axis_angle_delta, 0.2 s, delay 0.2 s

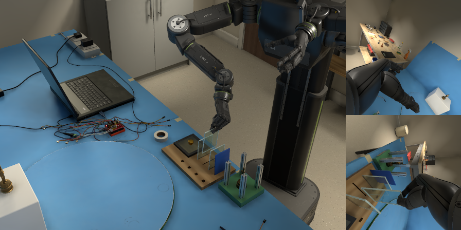R 487 -73 174, 60 -24 -77, 36 93 -2, 0, tips 13 31 105, 14 42 105, 5 36 54, -8 34 49, -18 34 44. L 503 130 572, 71 -61 -36, -61 -78 12, 81, tips 13 10 103, 18 -89 104, 3 -89 105, -11 -90 102, -24 -88 86. Base. Camera 1505 604 1142, -61 -53 -59, -65 76 0

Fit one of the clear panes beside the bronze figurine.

right position: 0.0 1.5 8.3; rotation: 0.51 -0.41 0.76 12.1; thumb: 0.1 1.1 -0.4; index: 0.1 -0.5 -0.2; middle: 0.0 0.1 -0.2; ring: 0.0 0.1 -0.2; little: 0.0 0.1 -0.1
left position: 0.0 0.0 0.0; rotation: 0.29 0.95 0.12 0.1
base: 0.0 0.0 0.0
